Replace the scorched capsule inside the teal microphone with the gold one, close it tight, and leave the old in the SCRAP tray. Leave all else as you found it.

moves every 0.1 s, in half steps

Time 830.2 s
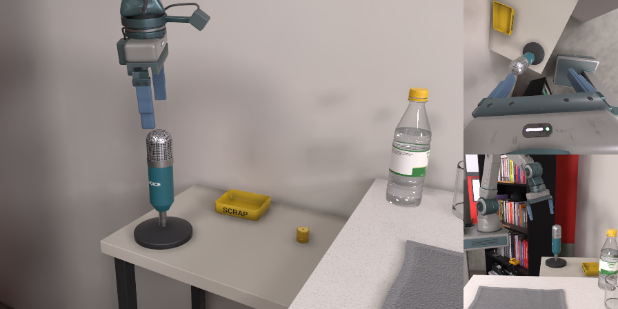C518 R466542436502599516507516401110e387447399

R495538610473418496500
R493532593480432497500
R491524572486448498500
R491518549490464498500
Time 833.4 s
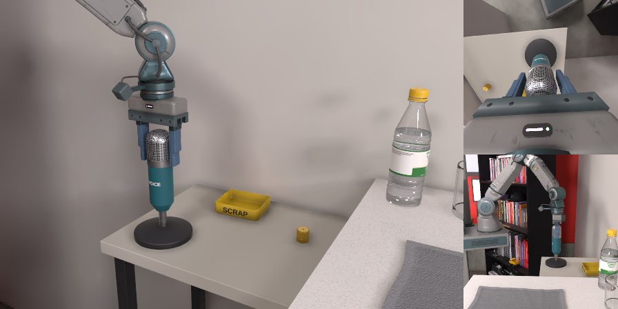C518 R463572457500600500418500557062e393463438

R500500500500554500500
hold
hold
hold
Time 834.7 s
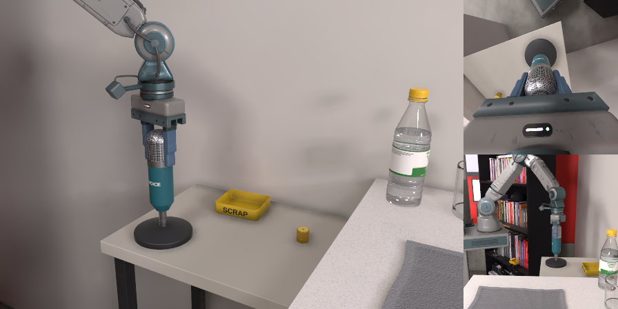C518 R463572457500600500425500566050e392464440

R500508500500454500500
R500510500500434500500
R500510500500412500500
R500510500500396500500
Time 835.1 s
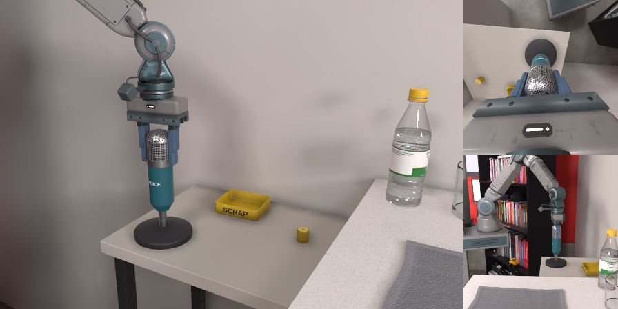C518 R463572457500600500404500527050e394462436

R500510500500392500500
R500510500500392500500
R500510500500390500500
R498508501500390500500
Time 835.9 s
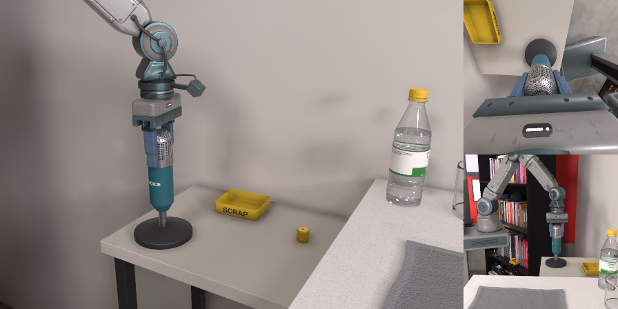C518 R463572457500600500473500404050e401460425

R497508499500390500500
R497508499500392500500
R497508499500392500500
R497508499500390500500
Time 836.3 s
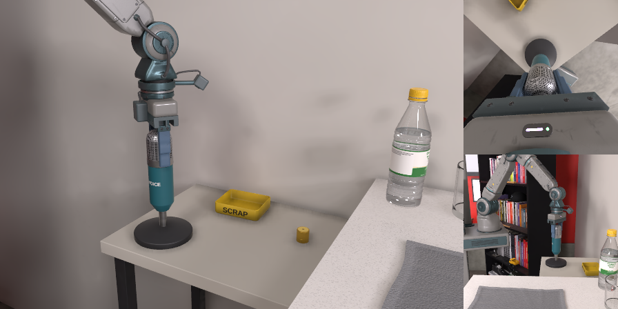C518 R463572457500600500549500413050e405459419

R497508499500390500500
R497508499500392500500
R497508499500392500500
R499508498500392500500
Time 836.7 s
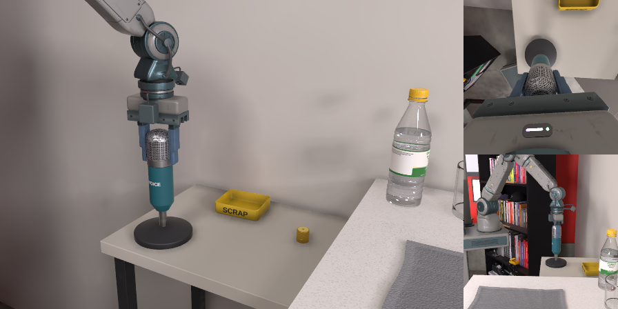C518 R463572457500600500596500473050e408459415

R499508498500390500500
R499508498500390500500
R499506498500392500500
R499504498500392500500
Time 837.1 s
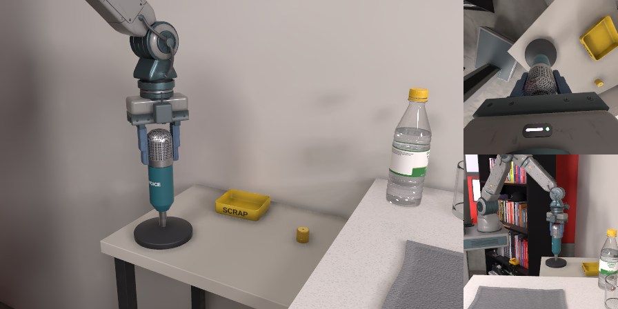C518 R463572457500600500587500550050e411460410

R500504500500392500500e524508468
R500502500500392500500
R500500500500390500500
R500500500500390500500
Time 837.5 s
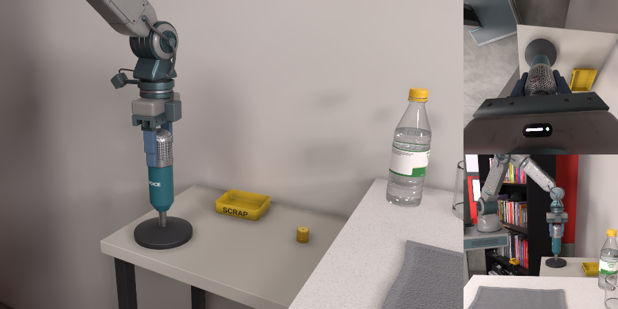C518 R463572457500600500525500597050e416462404

R500498500500392500500
R500498500500410500500
R500498500500450500500
hold
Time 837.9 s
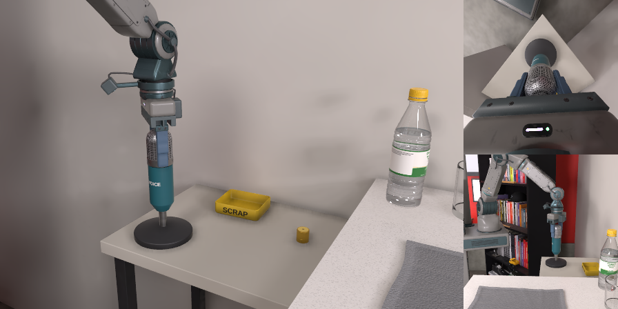C518 R463572457500600500465500594050e419463399

R500498500500498500500
hold
hold
R500498500500500500511
hold
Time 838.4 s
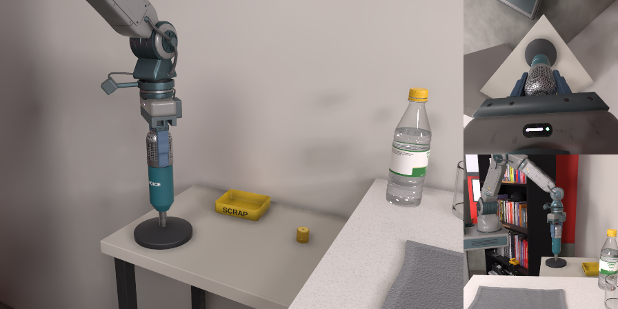C518 R463572457500600500464500593052e419463399

hold
hold
R500500500500518500500
R500500500500560500500
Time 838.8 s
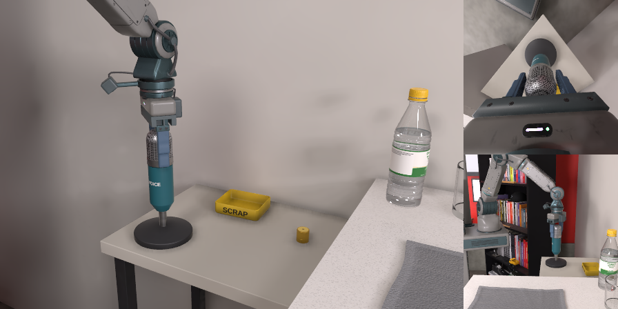C518 R463571457500600500469500595061e419463399

R498500501500596500500
R498500501500610500500
R500500500500614500500
R500500500500614500500
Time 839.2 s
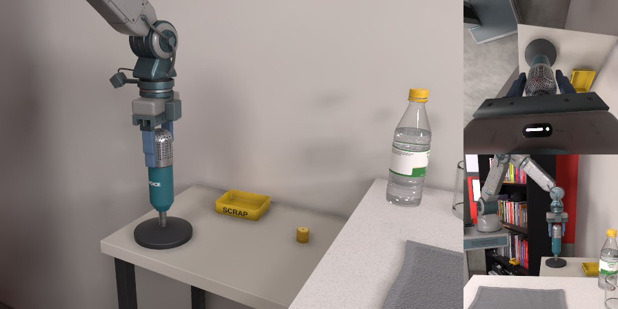C518 R463571457500600500543500590061e414461405

R500500500500612500500
R500500500500612500500
R500500500500614500500
R500500500500614500500
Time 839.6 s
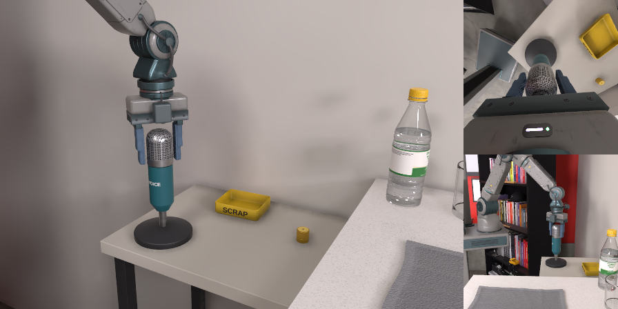C518 R463571457500600500596500529061e410459411

R500500500500612500500
R500500500500612500500e488498520
R500500500500612500500
R501500497500614500500
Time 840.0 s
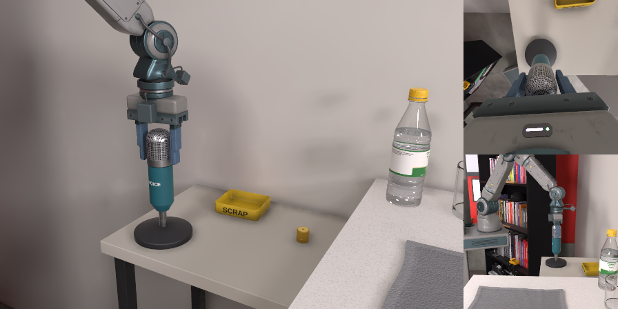C518 R463571457500600500586500449061e407459416

R500500500500614500500
R500500500500612500500
R500500500501612502500
R500500500501612502500
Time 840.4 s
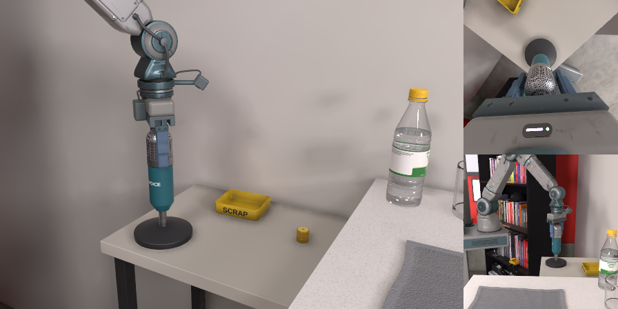C518 R463571457500600500530500405061e403459421

R500500500500612500500
R500500500498614501500
R498500501500614500500
R500500500500612500500
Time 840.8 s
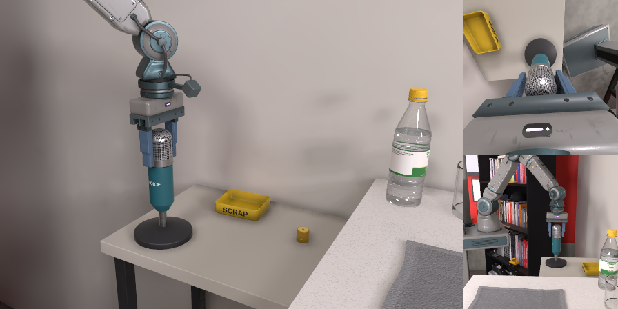C518 R463571457500600500441500420061e399460427

R499500498500612500500
R500502500500612500500e487506522
R500502500500612500500
R500500500498614501500
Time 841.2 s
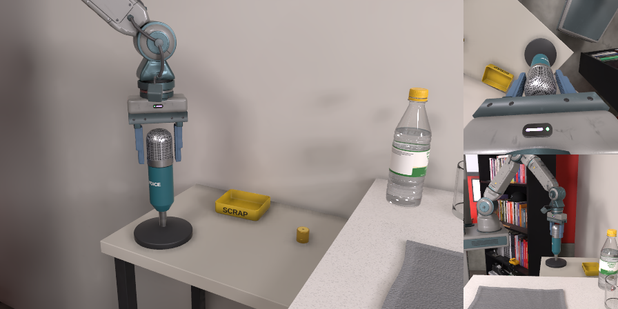C518 R463572457500600500401500489061e396461432

R500500500498614501500
R500500500499612498500
R500500500499594498500
R499500498500554500500
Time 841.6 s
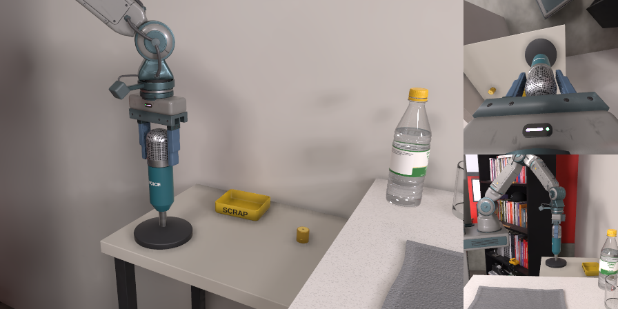C518 R463571457500600500422500563061e392463439

hold
hold
R500498500500498500494
hold
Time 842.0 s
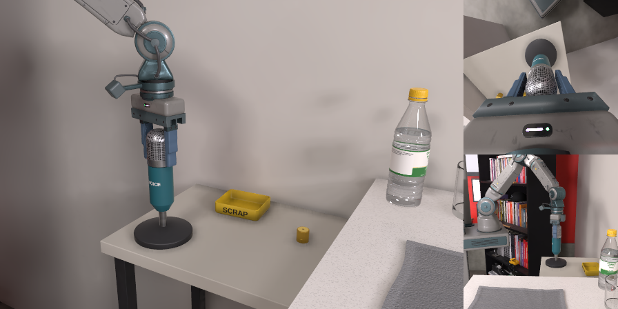C518 R463571457500600500427500569055e392463439

R500500500500500500494
hold
R500500500500500500494
hold
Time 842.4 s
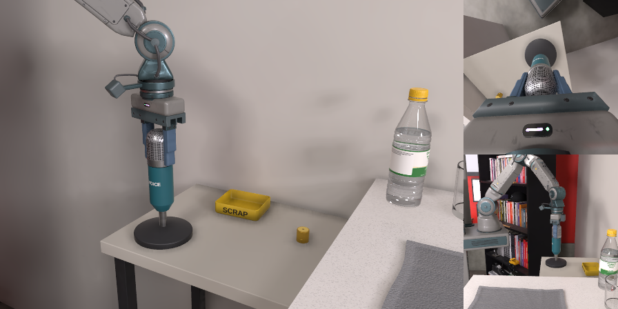C518 R463571457500600500427500569050e392463439

R500500500500482500500
R500502500500440500500
R500504500500404500500
R500504500500388500500
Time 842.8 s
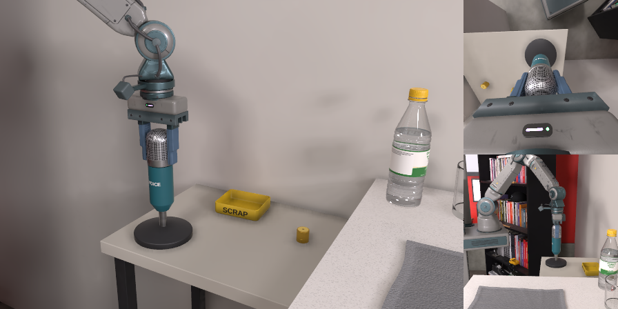C518 R463571457500600500407500536050e394462436

R500506500500386500500
R500506500500386500500
R500506500500386500500
R498506501500388500500
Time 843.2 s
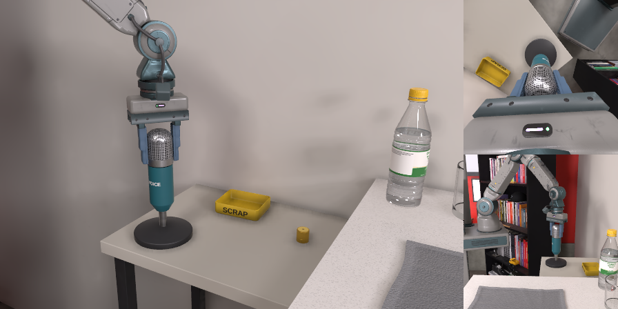C518 R463571457500600500411500455050e397460430

R498506501500388500500e521494467
R498506501500386500500
R498506501501386502500
R497506499501386502500
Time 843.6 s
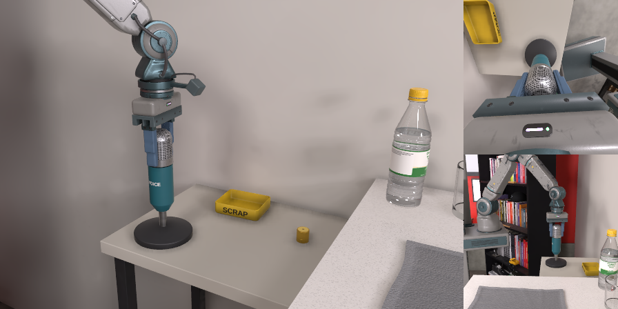C518 R463571457500600500473500404050e401459424

R497506499500386500500
R497506499500386500500
R497506499501388502500
R497506499501388502500
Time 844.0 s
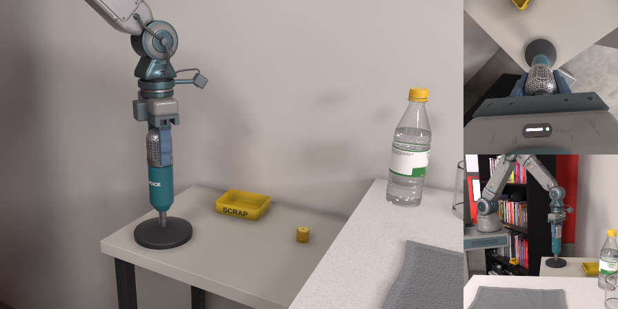C518 R463571457501600500553500415050e405459419

R497506499500386500500
R497506499500386500500
R497506499498386501500
R499506498498386501500
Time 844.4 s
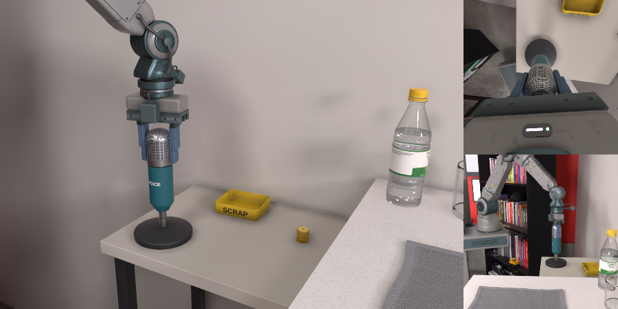C518 R463571457500600500596500472050e408459414

R499506498500386500500
R499506498500388500500
R499506498500388500500e525508469
R499506498500386500500
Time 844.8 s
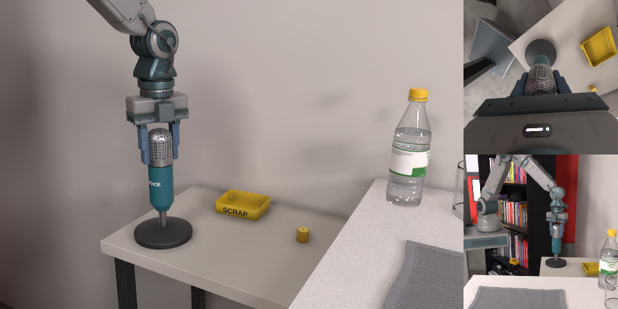C518 R463571457500600500579500561050e412460408

R500506500500386500500
R500504500500386500500
R500502500500386500500
R500502500500386500500
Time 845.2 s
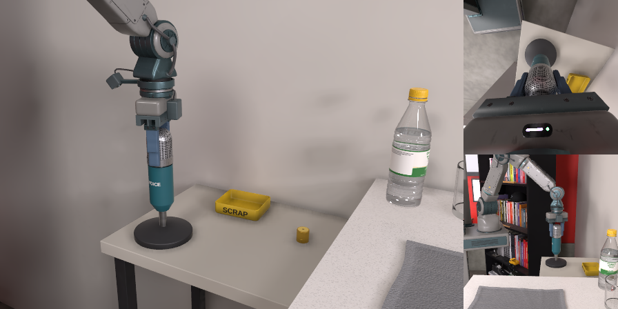C518 R463571457500600500508500600050e417462402

R500500500500404500500
R500500500500448500500
R501500502500484500500
hold
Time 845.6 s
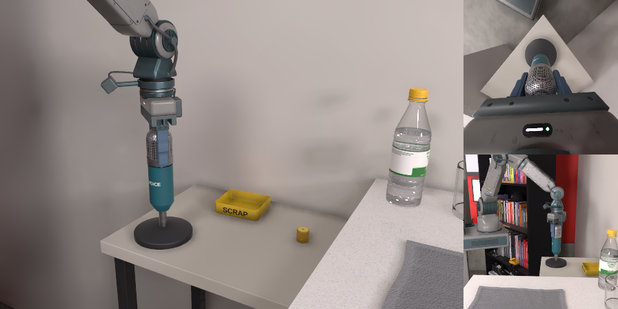C518 R463571457500600500465500594050e419463399

hold
R501500502500500500511
hold
R500502500
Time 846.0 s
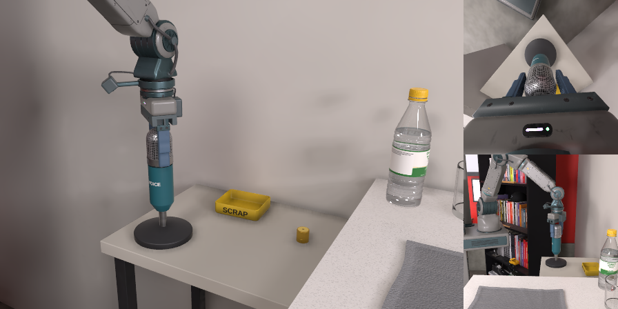C518 R463571457500600500464500593061e419463399

hold
R499500498500518500500
R500500500500560500500
R500500500500596500500
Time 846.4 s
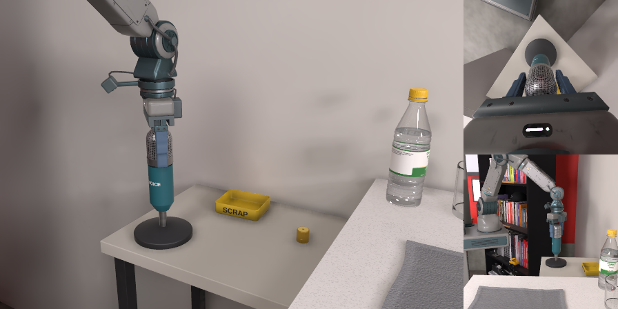C518 R463571457500600500483500598061e418463400

R500500500500612500500
R500498500500614500500
R500498500500612500500
R500500500500612500500
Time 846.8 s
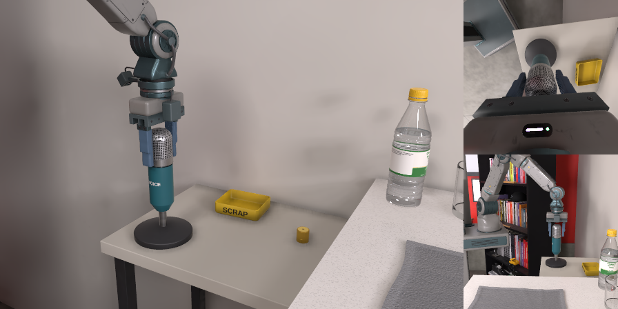C518 R463571457500600500560500580061e413460406

R500500500500612500500e484494522
R500500500498614501500
R499500498498614501500
R498500501500612500500
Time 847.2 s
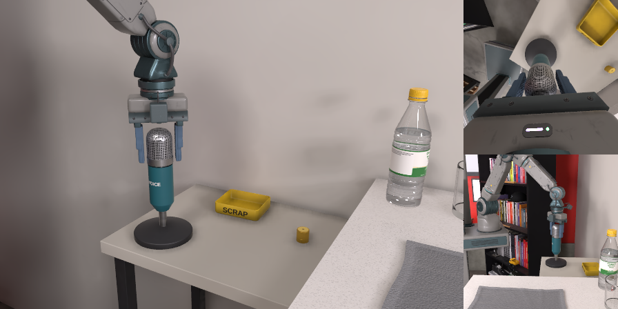C518 R463571457500600500600500508061e410459412

R500500500500612500500
R500500500500612500500
R500500500500612500500
R500500500500614500500
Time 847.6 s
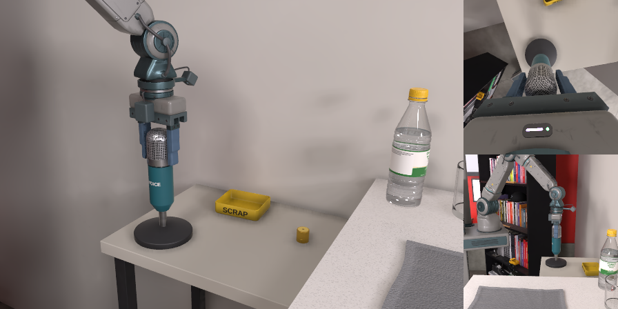C518 R463571457500600500574500432061e406459417

R500500500500614500500
R500500500500612500500
R499500498500612500500e488502520
R499500498500614500500
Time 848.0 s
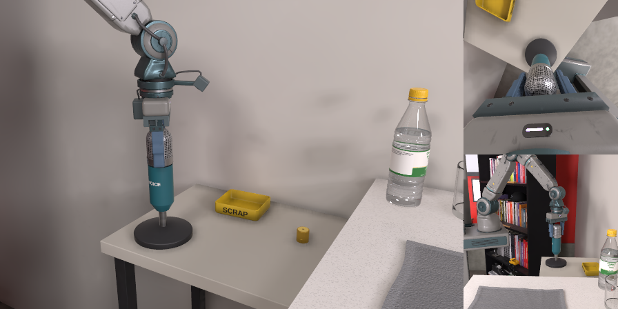C518 R463571457500600500499500400061e402459422

R500500500500614500500
R498500501500612500500
R500500500500612500500
R502500499500612500500
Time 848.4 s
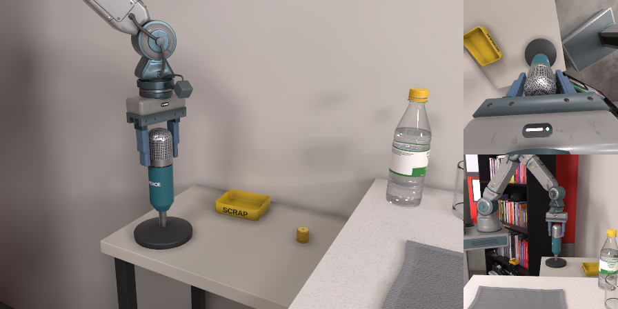C518 R463571457500600500433500426061e398460428

R500500500500612500500
R500500500500614500500
R500500500500614500500
R500500500500612500500e486508525
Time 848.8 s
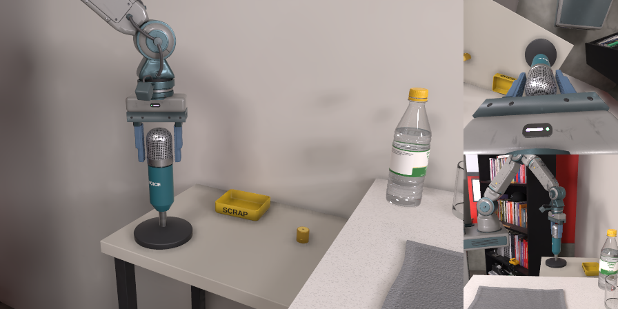C518 R463571457500600500401500511061e395461434

R500500500500612500500
R500500500500596500500
R500500500500554500500
hold
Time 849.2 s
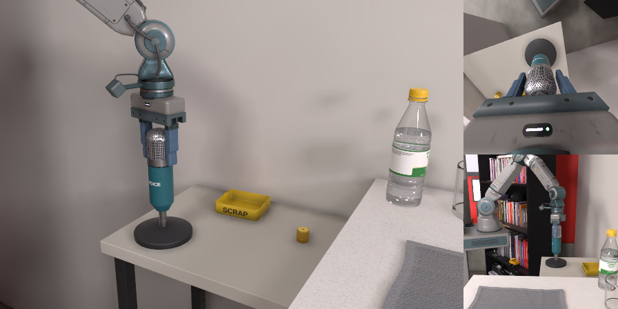C518 R463571457500600500426500567061e392463439

hold
R500500500500498500494
hold
R500500500500500500494
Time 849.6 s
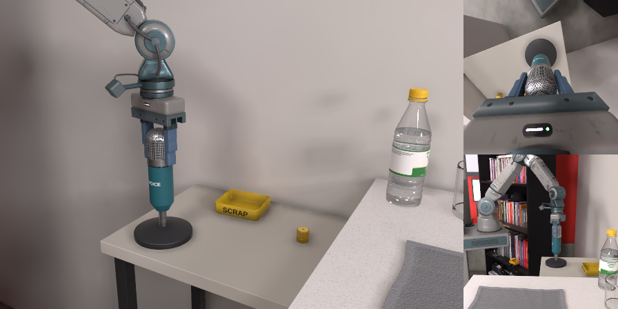C518 R463571457500600500427500568055e392463439

hold
R500500500500500500494
hold
R500500500500482500500
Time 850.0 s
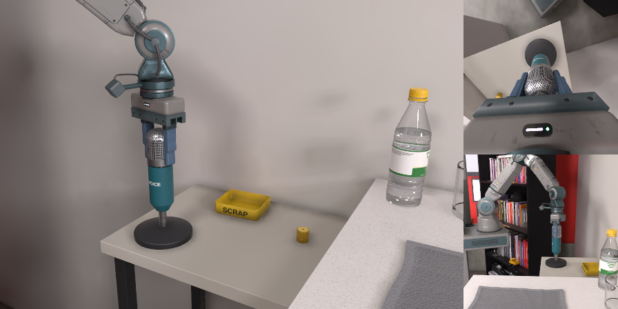C518 R463571457500600500427500569051e392463439

R500500500500440500500
R500502500500404500500
R500504500500390500500
R500504500500386500500
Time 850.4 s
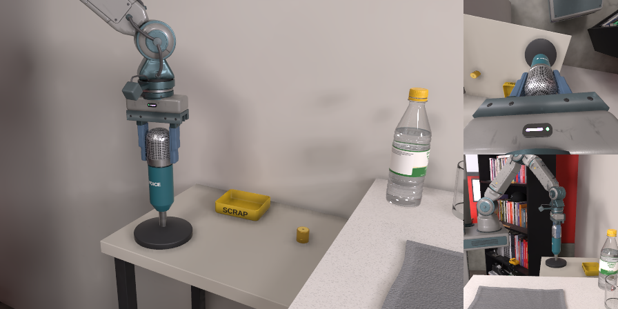C518 R463571457500600500401500516051e395461434

R500504500500386500500
R500504500500386500500
R500504500500388500500
R498504501500388500500
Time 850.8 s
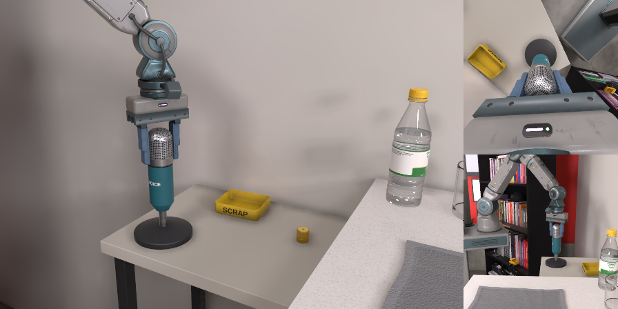C518 R463571457500600500422500438051e398460428

R498504501500386500500
R498504501500386500500
R497504499500386500500
R497504499500386500500e522500469
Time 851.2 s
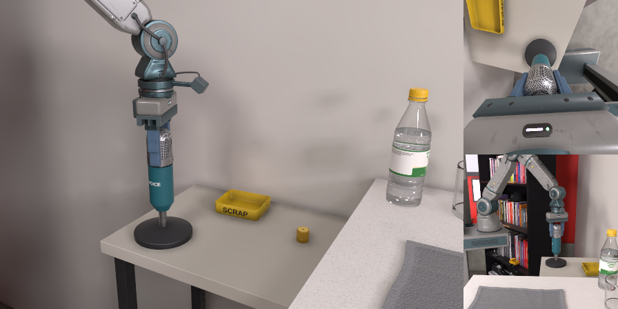C518 R463571457500600500483500401051e402459423

R497504499501386502500
R497504499501388502500
R497504499500388500500
R497504499500386500500
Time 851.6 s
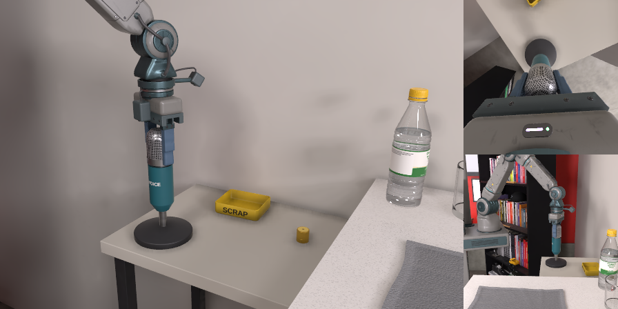C518 R463571457500600500569500428051e405459417

R497504499500386500500
R497504499500386500500
R499504498500388500500
R499504498500388500500
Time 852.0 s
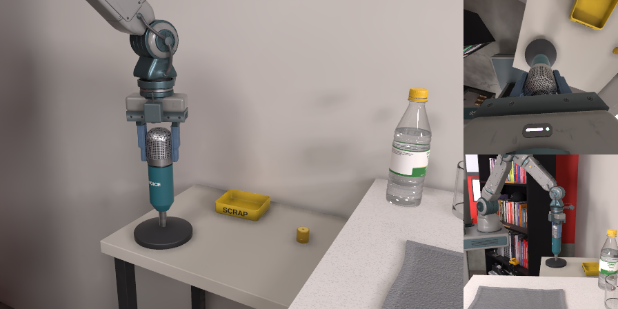C518 R463571457500600500600500503051e409459412

R499504498500386500500
R499504498500386500500
R500504500500386500500
R500504500500388500500e525510469
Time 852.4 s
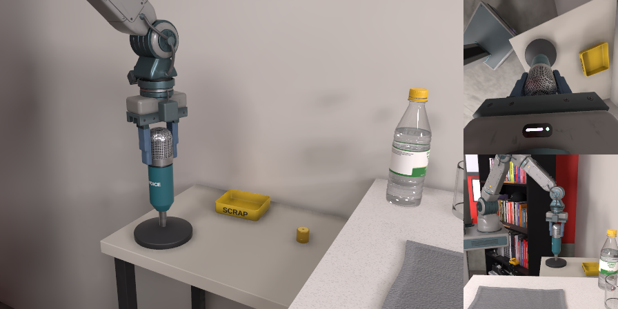C518 R463571457500600500565500576051e413460407

R500504500500388500500
R500502500500386500500
R500500500500386500500
R500500500500404500500
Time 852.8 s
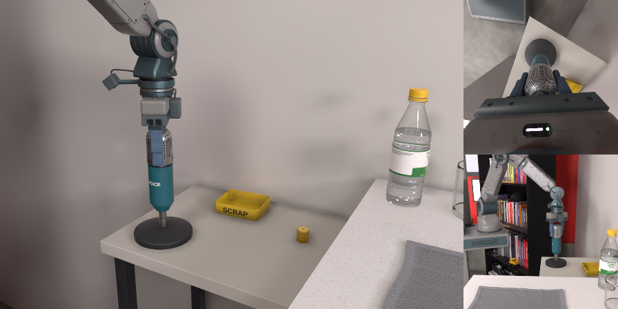C518 R463571457500600500498500600051e418463400

R500500500500446500500
hold
hold
R500500500500500500510
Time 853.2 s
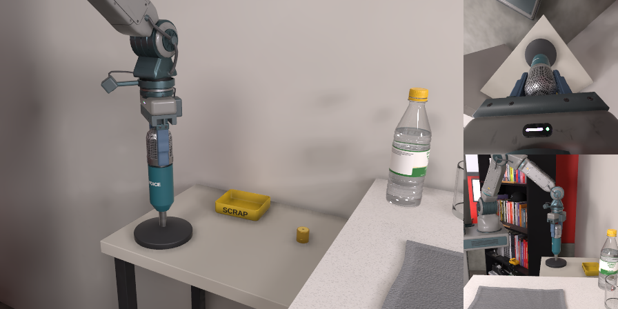C518 R463571457500600500464500593051e419463399

hold
hold
hold
R500500500500504500500
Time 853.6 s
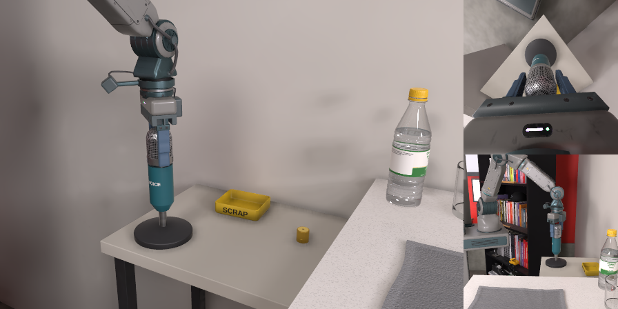C518 R463571457500600500464500593061e419463399

R500500500500538500500
R500500500500580500500
R498500501500604500500
R498500501500610500500
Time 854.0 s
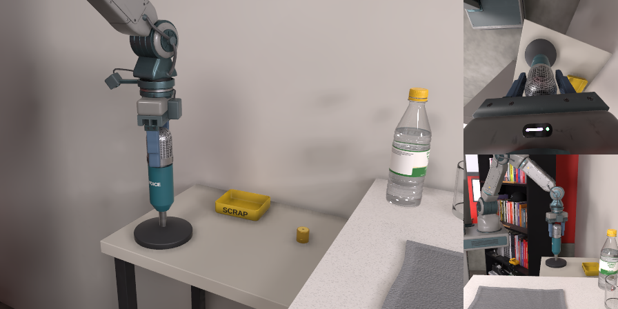C518 R463571457500600500522500598061e416462402

R500498500500612500500
R500500500500612500500
R500500500500612500500
R500500500498610501500e486496521
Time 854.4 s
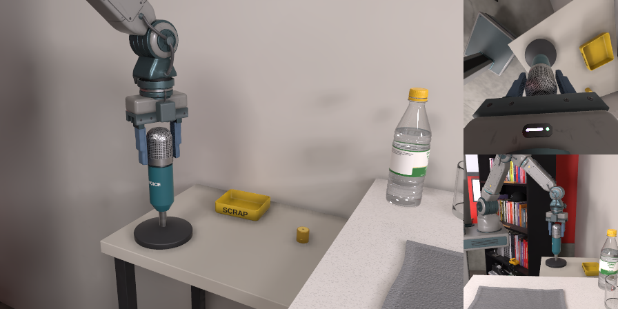C518 R463571457500600500587500550061e411460408

R500500500498610501500
R502500499500612500500
R500500500500612500500
R499500498500610500500
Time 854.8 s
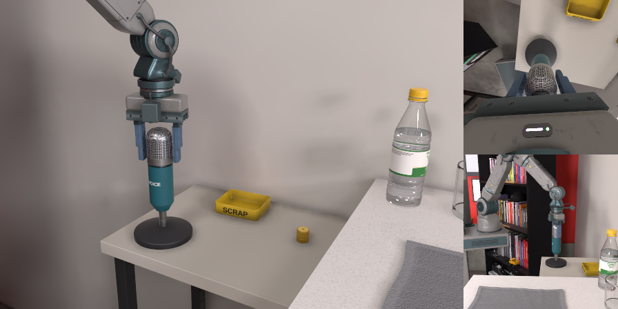C518 R463571457500600500596500471061e408459413

R500500500500610500500
R500498500500612500500
R500500500500612500500
R500500500500612500500
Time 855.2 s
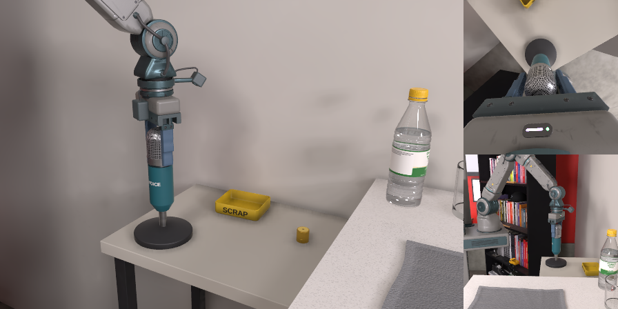C518 R463571457500600500544500410061e404459418

R500500500498610501500
R500500500498610501500
R500500500500612500500
R500500500502612499500e487500518
